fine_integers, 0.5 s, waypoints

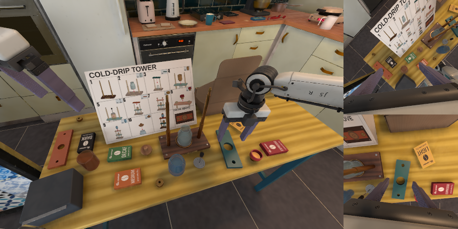R 495 -178 65, 0 0 -100, 17 -99 0, 82. L 384 339 295, 20 -6 -98, -26 -96 0, 128. Base. Head 8 46. Camera 150 11 523, 69 10 -72, 14 -99 0
49516,-17839,6534,31282,2619,-64,8158,38426,33944,29469,30692,-4109,3225,12800,0,0,0,1391,8029

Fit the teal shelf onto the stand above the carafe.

49588,-17862,1412,31284,2617,71,8155,38428,33945,29467,30692,-4111,3224,12800,2,1,0,1374,8028
